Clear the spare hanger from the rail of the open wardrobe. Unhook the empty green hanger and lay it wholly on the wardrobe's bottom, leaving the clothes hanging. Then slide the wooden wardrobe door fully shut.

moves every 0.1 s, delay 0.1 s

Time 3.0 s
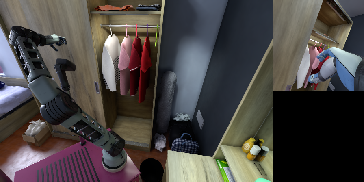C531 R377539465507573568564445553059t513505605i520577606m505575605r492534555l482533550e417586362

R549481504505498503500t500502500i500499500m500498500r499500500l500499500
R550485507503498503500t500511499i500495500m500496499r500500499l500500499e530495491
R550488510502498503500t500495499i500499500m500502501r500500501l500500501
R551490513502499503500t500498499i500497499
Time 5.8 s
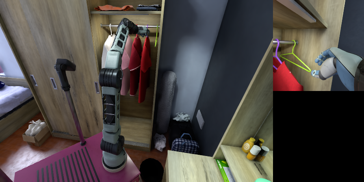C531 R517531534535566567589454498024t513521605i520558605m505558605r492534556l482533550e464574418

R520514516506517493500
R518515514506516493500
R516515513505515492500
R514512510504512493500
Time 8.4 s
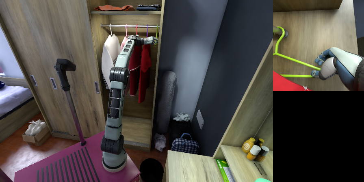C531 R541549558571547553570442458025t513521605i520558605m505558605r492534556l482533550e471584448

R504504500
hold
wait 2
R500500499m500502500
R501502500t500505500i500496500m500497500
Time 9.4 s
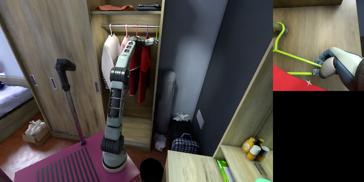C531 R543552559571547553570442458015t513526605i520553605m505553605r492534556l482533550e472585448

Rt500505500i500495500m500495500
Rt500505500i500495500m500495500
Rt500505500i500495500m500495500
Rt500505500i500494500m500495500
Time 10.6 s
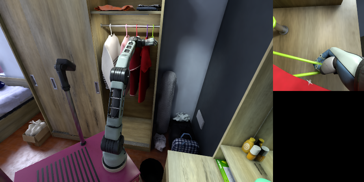C531 R543552559571547553570442458000t513541602i519544605m504539602r492534553l483533547e472585448

Rt505526483i496485492m500491494r500500498
Rt504528482i494486493m500490494r500500498l500500498
Rt504527482i496485492
Rr500500498l500501498
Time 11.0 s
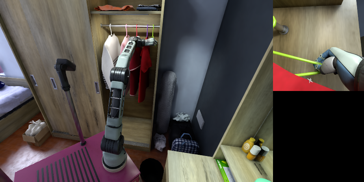C531 R543552559571547553570442458000t513541602i520543605m505538602r492534551l482533545e472585448

Rt505527482
Ri496484492r500500498
Rl500501499
Rr500501498
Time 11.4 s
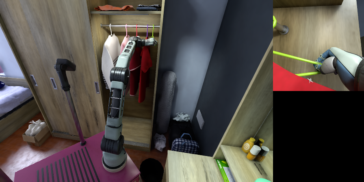C531 R543552559571547553570442458000t513542602i519543605m504538602r492534550l482534543e472585448

hold
Rr500501498l500501500
hold
Ri496485492r500501498
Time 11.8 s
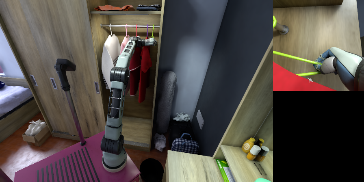C531 R543552559571547553570442458000t513542602i520543605m504538602r491536549l482535543e472585448

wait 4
Rm500491494
hold
hold
R499497499
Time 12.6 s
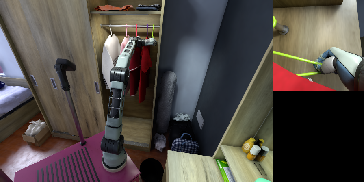C531 R543552559571547553570442458000t513542602i519543605m504538602r491537547l482535543e472585448

R499495501t505527481
R499495501501501500500
R498497500501503501500t504527482
R498498500501504501500
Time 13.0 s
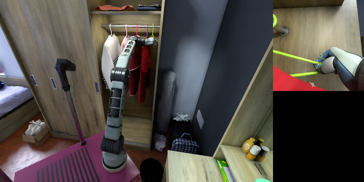C531 R543551560571547552570443457000t513542601i519543605m504538602r491536547l482535543e472586450

R498500501502506501500
R498500500502507501500
R497500500502506502500
hold
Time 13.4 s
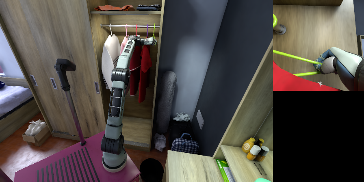C531 R543551560574548546567445450000t513542601i519543605m504538602r491536547l482535543e472589456

hold
hold
hold
hold
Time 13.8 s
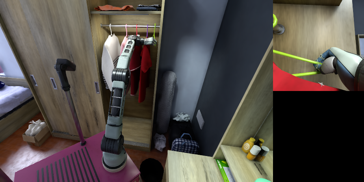C531 R542551560575548546566446448000t513542601i519543605m504538602r491536547l482535543e472590458

R499497500501500500500
R499496500502500500500
R498494498503500500500
R498492495504500500500
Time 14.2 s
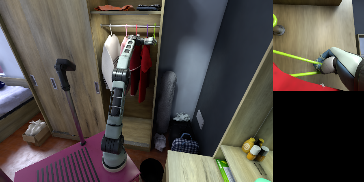C531 R542550560575548546566447447000t513542601i519543605m504538602r491536547l482535543e472591459

R498491492504501499500
R497491490504501499500
R497492489504502499500
R497493489504504499500
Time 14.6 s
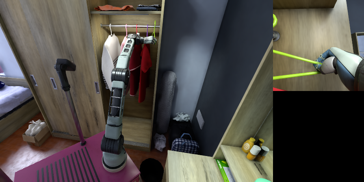C531 R541547557576544548565450444000t513542601i519543605m504538602r491536547l482535543e471589457

R498496493
Rm500491495
hold
hold
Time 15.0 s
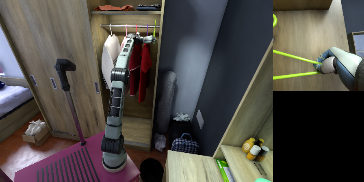C531 R541546555577542547563451440000t513542601i519543605m504538602r491536547l482535543e471589456

hold
Rt503526482
R498499497
R495501488497501500500
R492502478494503500500t503526483
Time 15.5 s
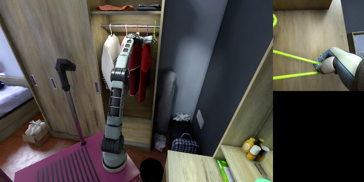C531 R541546555578543546563450441000t513542601i519543605m504538602r491536547l482535543e471588456

R489504470491504501500i496485493
R487508467490504501500
R486511462488505501500i496486493
R486515460487505501500i495488494
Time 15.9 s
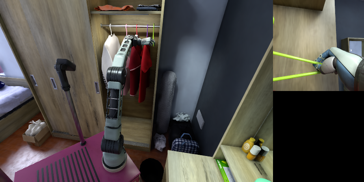C531 R536550541580549536560443445000t513542601i521542605m504538602r491536547l482535543e467582443

R486520458486504501500
R487524457486504501500i495490495m500490494
R489528459486503502500i495493497
R490532462486503502500
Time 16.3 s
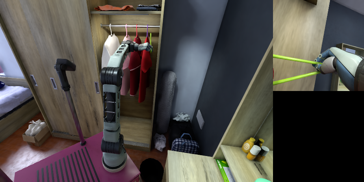C531 R531560523581556519558432454000t513543601i522541604m504539602r492536547l482535543e463576425

R490534464486502502500i495490495
R491537466486502503500i495487493
R492538468487502503500i495486493
R492540470487502503500
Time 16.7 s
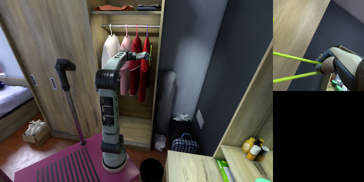C531 R527577507579561504559426468000t513543601i520542604m504539602r492536547l482535543e460573409

R492541472488502503500i496488494
R492543474488502504500i495491495
R492544477489503504500i496489495m500489493
R491545479490504504500t505525483i497484492m500490494
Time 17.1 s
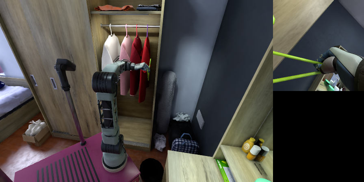C531 R524596494576564490561423481000t512544601i518544605m504539602r492536547l482535543e459572400

R491546481490503504500
R491547482491503504500
R491547485493504505500i496488494
R490548488494504506500i496490495
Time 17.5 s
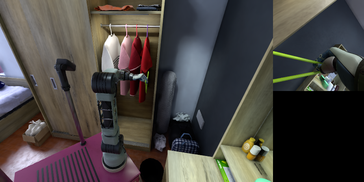C531 R520617486572566477565425489000t513544601i521541604m504539602r492536547l482535543e459572398

R491548490495504507500i496491496
R491549492497504507500i496492496
R491550495498504508500i496487494
R491549498500504509500i496488494
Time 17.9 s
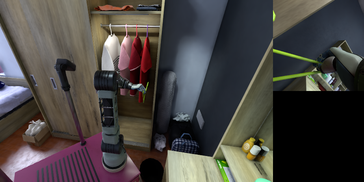C531 R516640482564571469572431490000t513545600i521542604m504539602r492536547l482535543e459573405

R492549500501505510500t503523484i495491496
R493550501502505510500i495493497
R493549502503505509500t503522485i496488495e501506532
R493549504503506510500i496486493
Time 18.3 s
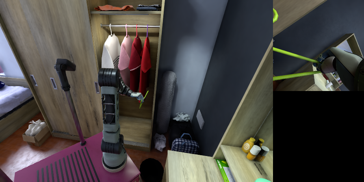C531 R512663482550579466580442483000t513546600i520543605m504538602r492536547l482535543e461574417

R492549506504505510500
R493549506505505510500
R493549507505506510500
R493549509505506509500
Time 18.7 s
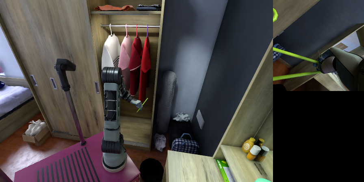C531 R509685485535588467585456473000t513546600i520542604m504538602r492536547l482535543e462578433

R493548510506506509500
R493548511506506509500
R493548512506505509500
R493548513506505508500
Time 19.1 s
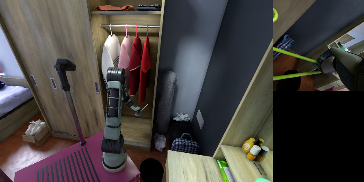C531 R505708490520594472587470462000t513546600i520542604m504538602r492536547l482535543e465585449

R493547513506506508500t502521485i496487494
R493548514506506508500
R494547515507505508500i496488495
R494547516507505507500t501521486i496490496
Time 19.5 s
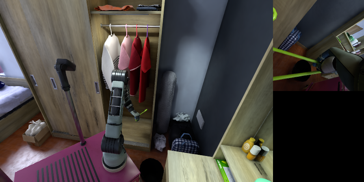C531 R502730497506598479587484453000t513546600i522542604m504538602r492536547l482535543e469595466

R494547517506505507500i495492496
R494546517506505507500
R495546518506505507500
R495546519506504506500t504522485i496485493m500492495e514533527
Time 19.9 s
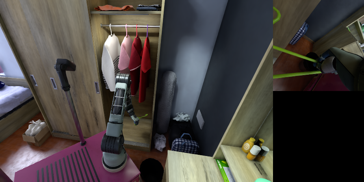C531 R499752505495599488583498445000t513546600i520544605m504538601r492536547l482535543e474608480

R495545520506504506500i496484492m500493496
R496545521506504506500m500496499
R496545521506504505500i496485493
R497544522506504505500i496488494
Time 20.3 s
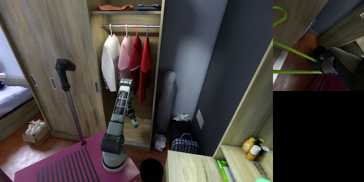C531 R497773515485599497579510440000t513547600i521542604m504536600r491536547l482535543e479624492

R497544523506504505500e514539519
R497544524507504505500i496485492e514540517
R497544525507504505500t503521486i498482491m500495498e511541516
R497543525507503504500e509541515
